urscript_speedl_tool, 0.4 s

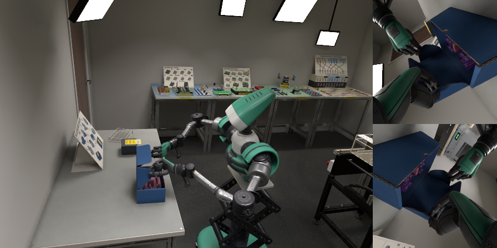R -172 811 1388, -99 16 -4, 4 -1 -100, 0, tips 15 32 123, 23 46 124, 6 48 122, -10 40 63, -21 39 57. L -139 809 1193, -93 18 -31, 32 0 -95, 0, tips 16 -40 122, 22 -54 124, 6 -54 124, -11 -43 56, -22 -41 51. Base. Camera 1845, 3 40 92, 100 -7 0

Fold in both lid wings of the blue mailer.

speedl(in_tool([0.039, -0.006, -0.031, -0.01, -0.06, 0.01]), a=5) # right
rq_move(255) # right
set_thumb([-0.002, 0.007, -0.001]) # right
set_index([-0.005, -0.009, -0.002]) # right
set_middle([0.000, -0.010, 0.001]) # right
set_ring([0.000, 0.000, -0.010]) # right
set_little([0.000, 0.000, -0.007]) # right
speedl(in_tool([0.041, 0.005, -0.030, 0.00, -0.07, 0.00]), a=5) # left
rq_move(255) # left
set_thumb([-0.003, -0.004, 0.001]) # left
set_index([0.000, 0.003, -0.002]) # left
set_middle([-0.002, 0.004, -0.001]) # left
set_ring([0.000, 0.000, 0.000]) # left
set_little([0.000, 0.000, 0.000]) # left
set_base([0.000, 0.000, 0.000])
